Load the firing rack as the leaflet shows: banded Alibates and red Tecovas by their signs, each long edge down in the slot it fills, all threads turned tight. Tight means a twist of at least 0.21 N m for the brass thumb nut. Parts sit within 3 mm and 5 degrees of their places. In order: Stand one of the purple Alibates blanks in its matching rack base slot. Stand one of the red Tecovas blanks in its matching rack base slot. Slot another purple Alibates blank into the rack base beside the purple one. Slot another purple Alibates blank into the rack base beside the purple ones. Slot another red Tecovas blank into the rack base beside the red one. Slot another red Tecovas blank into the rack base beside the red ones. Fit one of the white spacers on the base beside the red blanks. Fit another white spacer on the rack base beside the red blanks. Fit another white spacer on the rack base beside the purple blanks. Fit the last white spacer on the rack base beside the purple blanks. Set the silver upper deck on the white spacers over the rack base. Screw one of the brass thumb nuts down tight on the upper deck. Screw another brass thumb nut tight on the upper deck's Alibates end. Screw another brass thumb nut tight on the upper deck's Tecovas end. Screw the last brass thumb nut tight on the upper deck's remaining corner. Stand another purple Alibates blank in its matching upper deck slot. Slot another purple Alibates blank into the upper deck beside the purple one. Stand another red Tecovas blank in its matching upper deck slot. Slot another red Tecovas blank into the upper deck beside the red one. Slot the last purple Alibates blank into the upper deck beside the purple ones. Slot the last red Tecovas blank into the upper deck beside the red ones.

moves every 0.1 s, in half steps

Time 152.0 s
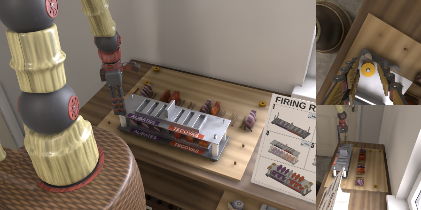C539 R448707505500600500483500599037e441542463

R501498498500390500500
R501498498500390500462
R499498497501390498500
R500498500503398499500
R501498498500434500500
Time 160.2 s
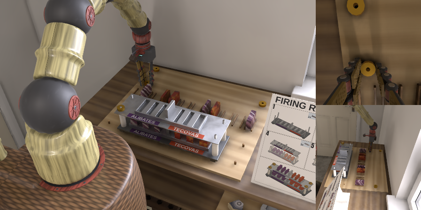C539 R469731576500600499589500453027e452589501

hold
hold
hold
R500468496500496500500
R500438491500490500500
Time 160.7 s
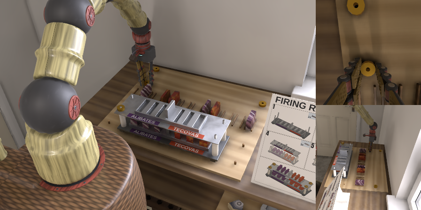C539 R469730576500600499589500454026e452588501

R497422480502470501500
R494432462500446500500
R493446455500430500500
R491460454498424499500
R490472453498422499500
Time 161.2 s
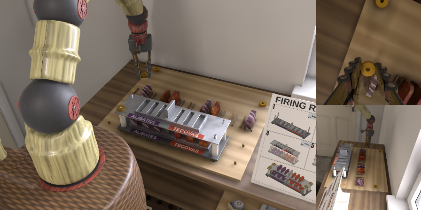C539 R467714568500600500600500502026e451571493

R490476453500420500500
R492476449499420502500
R493478448497420501500
R492476449498420499500
R489478450500420500500
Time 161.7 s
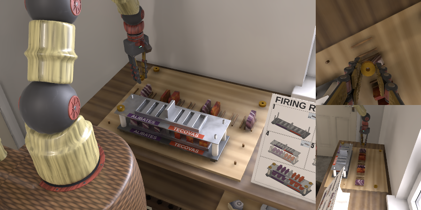C539 R464709555500600500572500569026e449561485

R491476451500420500500
R491478451500420500500
R491478451500420500500
R492478449497420501500
R492476449497420501500
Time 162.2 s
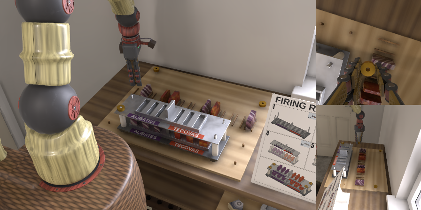C539 R462704542500600500507500600026e448552477

R490478448500418500500
R491478451500418500500
R491478451500420500500
R491482451500420500500
R491490451500422500500
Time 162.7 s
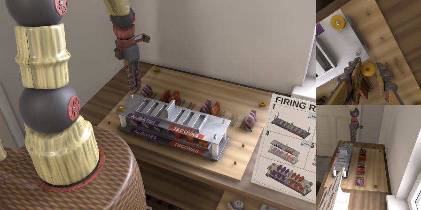C539 R459699530500600500437500578026e446545469

R493502459497434501500
R495512468497450501500
R496512482499472502500
hold
R502496497
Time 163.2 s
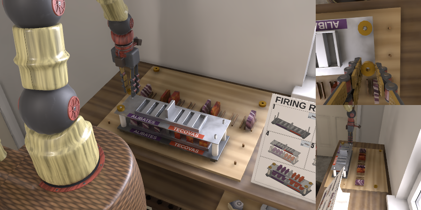C539 R457701523499600499413500549026e445544467

hold
R502496497501500498500
R501496498
hold
R500498500
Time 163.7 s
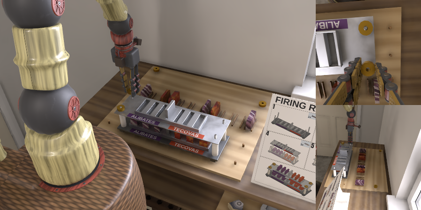C539 R458701523500600499413500549026e445544467

R498500499497500501500
R499502497
R501504498500500500500
R502504497
R502504497
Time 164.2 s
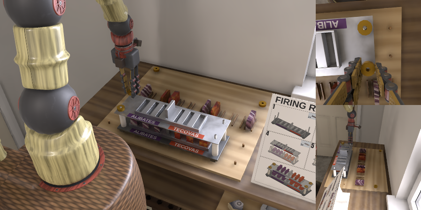C539 R457703523500600498413501549026e445545468

R502504497
R501504498
hold
hold
hold
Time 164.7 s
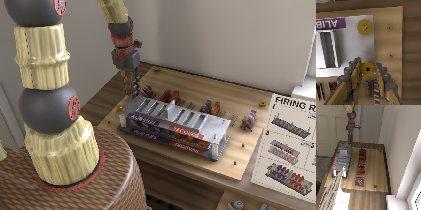C539 R457704524500600498413501549026e446546469

R500500496
R500506496
R501508498
R501506498500508500500
R501500498500546500500
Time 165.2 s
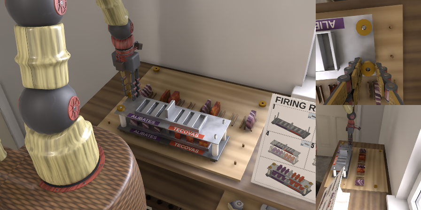C539 R457706523500600499416501554026e446547470

R501498498500588500500
R501498498500608500500
R501498498501610498500
R501498498501610498500
R501498498500612500500
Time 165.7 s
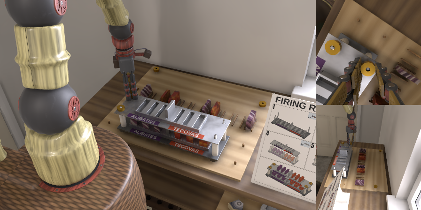C539 R458706523500600499498501600026e446547470

R501496498500612500500
R502496497501612498500
R502496497500612500500
R502496497500612500500
R502496497498612499500
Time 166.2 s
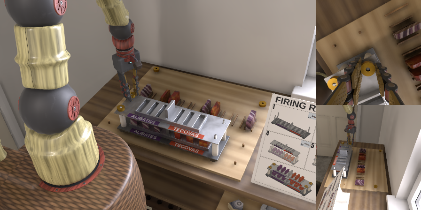C539 R458706523500600499585501553026e446547470

R500496496498610499500
R500496496501610498500
R500496496501612498500
R500496496499612497500
R500496496498612499500
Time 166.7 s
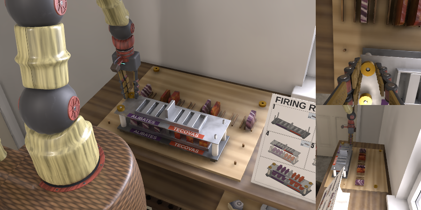C539 R458706523500600499589500455026e446547470

R500496496499612497500
R500496496499612497500
R500496496499610497500
R500496496498610499500
R500496496498612499500
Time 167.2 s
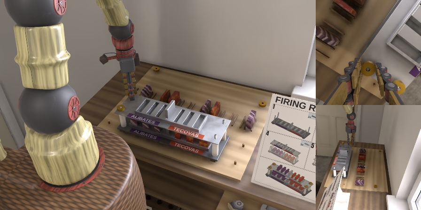C539 R458706523500600499508499400026e446547470

R500496496498612499500
R499496497498612499500
R499496497498612499500
R499496497498612499500
R499496497498612499500
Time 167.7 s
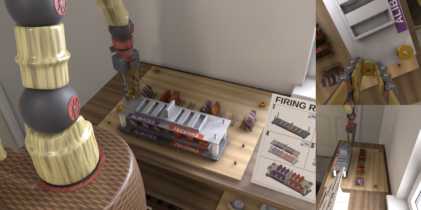C539 R457706523500600499418499442026e446547470

R499496497498612499500
R499496497500604500510
R500496496500566500500
R500496496500526500500
hold
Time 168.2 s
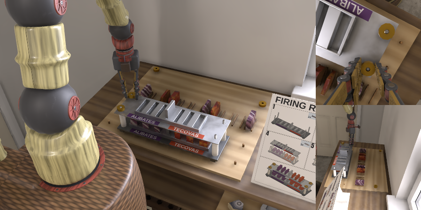C539 R457706523500600499400500500028e446547470

hold
hold
R501498498500492500500
R503498499500452500500
R501496498500410500500
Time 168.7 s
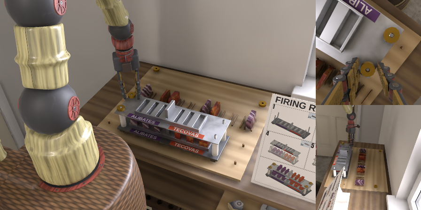C539 R457706523500600499403500476036e446547470

R501496498500392500500
R500496496500388500500
R502496497501386503500
R502496497501386503500
R504496497500388500500
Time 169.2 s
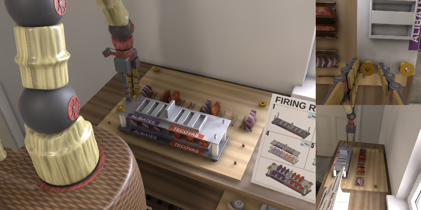C539 R457706523500600499471499404036e446547470

R502498497500388500500
R501496498499388502500
R501496498499386502500
R503496499502386501500
R502498497502388501500
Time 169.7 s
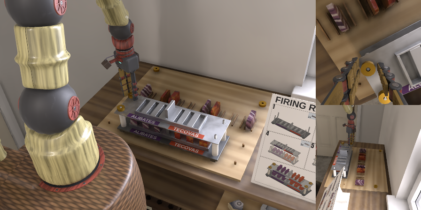C539 R458706523500600499568499427036e446547470

R502496497500388500500
R501496498499386502500
R500498500499386502500
R501498498500388500500
R501496498502388501500
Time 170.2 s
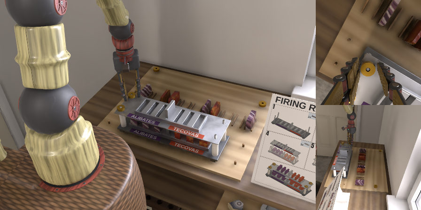C539 R458706523500600499598500522036e446547470

R501496498502388501500
R501496498500386500500
R499496497500386500500
R498496499499388502500
R501498498499388502500
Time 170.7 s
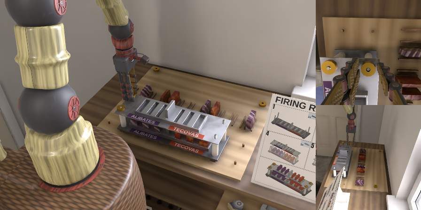C539 R457706523500600498530502595036e446547470

R501498498502386501500
R499496497502386501500
R499496497500388500500
R499496497499388502463
R500496496499388502500
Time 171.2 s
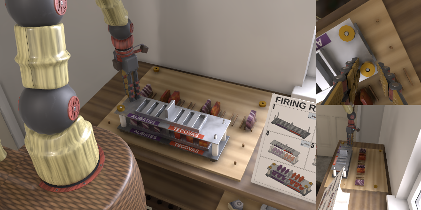C539 R457706523500600498433501574036e446547470

R502496497502394501500
R502496497502432501500
hold
hold
hold
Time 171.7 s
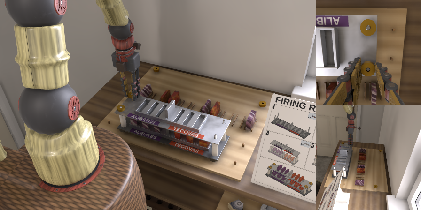C539 R457706523500600499409501542027e446547470

R501498498500546500500
R501498498500592500500
R501498498500612500500
R501498498499614497500
R501498498499614497500
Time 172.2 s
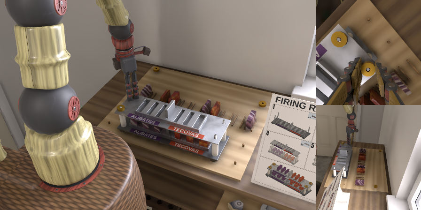C539 R457706523500600499472501596026e446547470

R501498498500612500500
R501498498500612500500
R501498498500614500500
R502498497500614500500
R502498497500614500500
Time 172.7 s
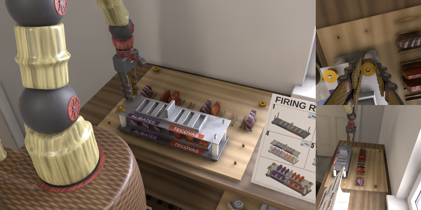C539 R458706523500600499568501573026e446547470

R502498497498614499500
R500498496499612497500
R500498496501612498500
R500498496501614498500
R500496496501614498500
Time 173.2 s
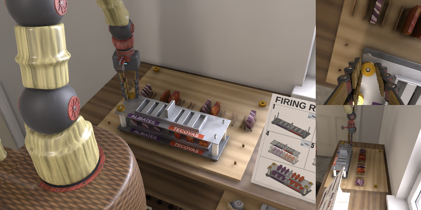C539 R458706523500600499597500477026e446547470

R500496496500612500500
R498496495500612500500
R498496495498614499500
R498496495498614499500
R498496495498614499500
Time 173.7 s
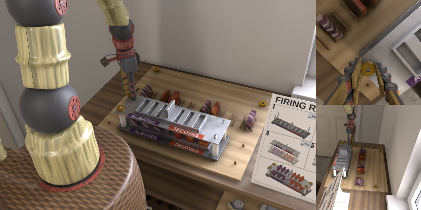C539 R458706523500600499530499404026e446547470

R497496496498614499500
R497496496498612499500
R497496496498612499500
R497496496500614500500
R497498496500614500500
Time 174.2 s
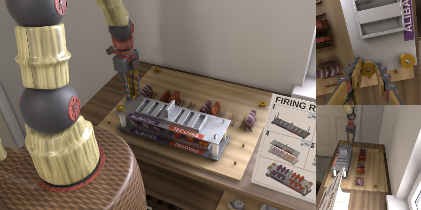C539 R458706523500600499432499426026e446547470

R497498498500614500500
R498498499500614500500
R498498499498606499510
R498496499498566499500
R498496499500524500500
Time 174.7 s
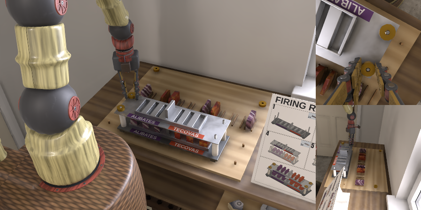C539 R457706523500600498400500499026e446547470

hold
hold
hold
R502498497500492500500
R502498497500454500500
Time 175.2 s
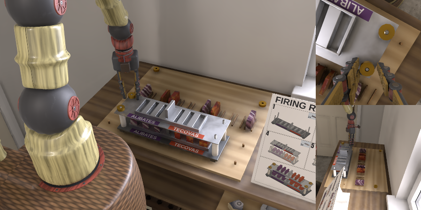C539 R457707523500600498400500493036e446547470

R502496497500412500500
R502496497502392501500
R502496497501388503500
R502496497499386502500
R502496497500386500500
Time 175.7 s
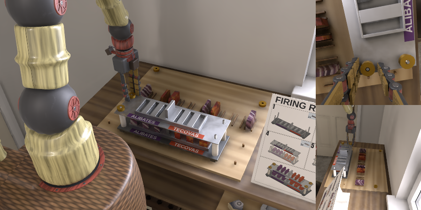C539 R457706523500600498452499412036e446547470

R502498497502386501500
R502498497499388502500
R502496497499388502500
R501496498502388501500
R501496498502386501500
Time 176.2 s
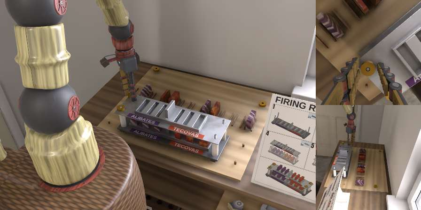C539 R458706523500600499551499414036e446547470

R501496498500386500500
R501498498499388502500
R501498498499388502500
R503496499500386500500
R501496498502386501500
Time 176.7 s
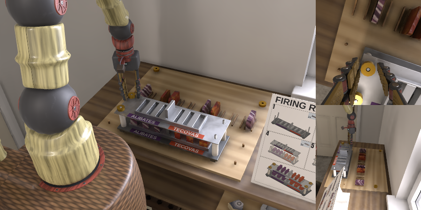C539 R458706523500600499600500501036e446547470

R501496498502388501500
R501496498500388500500
R501496498500388500500
R499498497499386502500
R501498498499386502500
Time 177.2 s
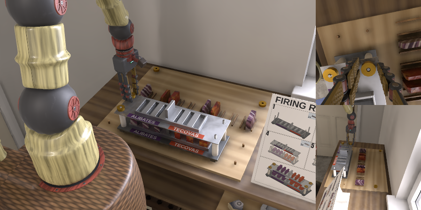C539 R458707523500600498549502587036e446547470

R500496500502388501500
R499496497502388501500
R500496496500386500500
R499496497500386500500
R499498497499388502463
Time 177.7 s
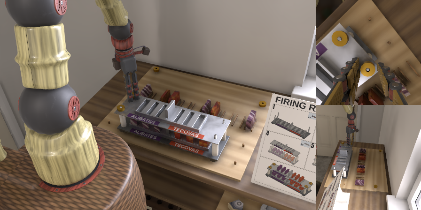C539 R457706523500600499450501586036e446547470

R499498497499388502500
R501496498501394503500
R502496497502434501500
R500496496500476500500
R500496496500496500500
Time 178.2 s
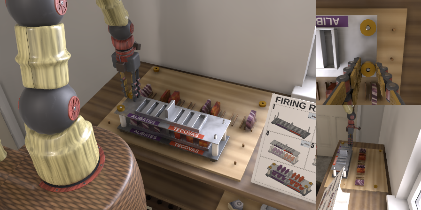C539 R457707523500600498409501542028e446547470

hold
R498496499
hold
hold
hold
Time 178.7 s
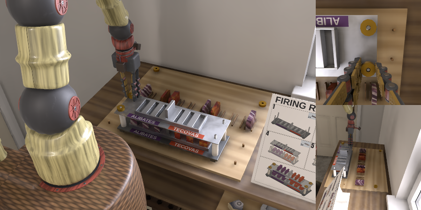C539 R457707523500600498409501542027e446547470

R498496499500546500500
R498496499500594500500
R500496500501614498500
R500496500501614498500
R500496500501614498500
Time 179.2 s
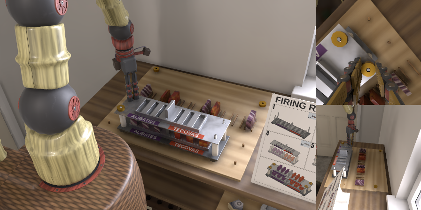C539 R457707523500600499471501596027e446547470

R501496498500614500500
R501496498500616500500
R501496498500616500500
R501496498501614498500
R502496497499612497500
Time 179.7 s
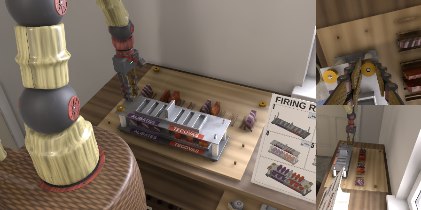C539 R457707523500600499568501573027e446547470

R502496497500612500500
R502496497500612500500
R500496496500614500500
R500496496500614500500
R500496496500612500500
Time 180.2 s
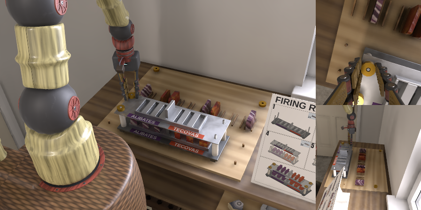C539 R458707523500600499598500478027e446547470

R500496496498612499500
R500496496498614499500
R500496496499614497500
R500496496499612497500
R500496496499612497500
